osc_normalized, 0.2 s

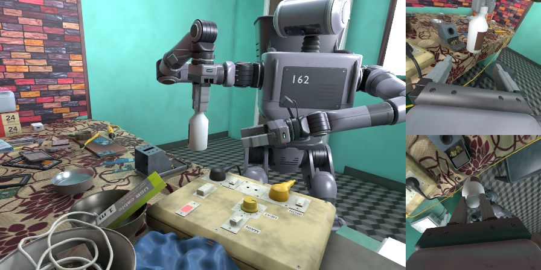R 356 -392 926, -1 -3 -100, -86 -51 2, 31. L 366 -251 838, -5 -96 -26, -100 5 1, 94. Camera 1110 -328 1053, -96 -7 -28, -8 100 3

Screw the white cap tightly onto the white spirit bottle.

[0.007, 0.202, 0.011, 0.019, -0.007, 0.356, 0.56, 0.000, 0.000, 0.000, 0.000, 0.000, 0.000, -1.00]
